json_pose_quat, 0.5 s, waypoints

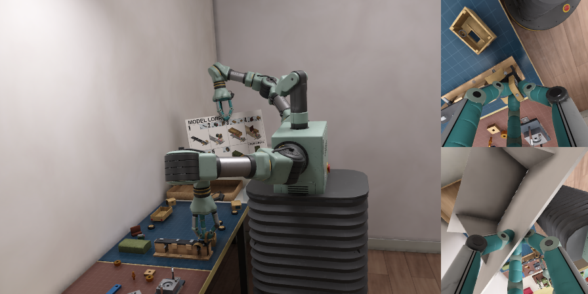R 444 -437 392, -17 20 -97, -63 73 26, 0, tips 0 -8 146, 5 5 146, -5 5 146. L 337 227 86, 0 1 -100, -100 -3 0, 6, tips 0 13 146, 7 -6 145, -9 -6 144. Base. Camera -151 1428 704, 31 -92 -23, -95 -30 -8
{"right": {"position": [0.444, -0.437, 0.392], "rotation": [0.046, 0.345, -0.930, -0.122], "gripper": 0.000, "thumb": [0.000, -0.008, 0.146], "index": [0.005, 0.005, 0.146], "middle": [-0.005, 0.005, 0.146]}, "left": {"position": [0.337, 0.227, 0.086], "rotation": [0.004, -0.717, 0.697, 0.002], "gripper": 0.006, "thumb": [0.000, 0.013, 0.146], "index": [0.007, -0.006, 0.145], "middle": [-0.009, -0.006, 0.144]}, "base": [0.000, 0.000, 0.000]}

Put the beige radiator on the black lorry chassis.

{"right": {"position": [0.444, -0.436, 0.394], "gripper": 0.027, "thumb": [0.000, 0.015, 0.130], "index": [-0.022, -0.013, 0.121], "middle": [0.021, -0.013, 0.121]}, "left": {"position": [0.340, 0.228, 0.083], "rotation": [-0.024, -0.726, 0.687, 0.026], "gripper": 0.000, "thumb": [0.000, -0.001, 0.139], "index": [0.005, 0.005, 0.142], "middle": [-0.008, 0.002, 0.142]}}
